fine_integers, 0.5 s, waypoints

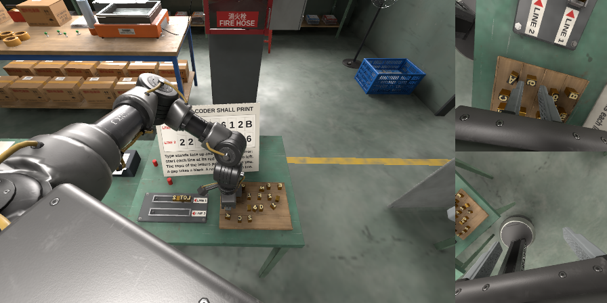R 441 -318 395, 0 0 -100, 0 -100 0, 110. L 415 191 47, 0 0 -100, 87 49 0, 27. Base. Head 28 50. Camera 118 36 743, 57 30 -77, 47 -88 0
44062,-31770,39543,-31411,2,4,11000,41492,19119,4749,15829,27116,36,2687,0,0,0,4870,8713

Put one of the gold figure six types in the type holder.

44118,-31723,39557,-31408,0,8,11000,41492,19119,2549,15827,27117,34,2687,1,1,-5,4853,8715
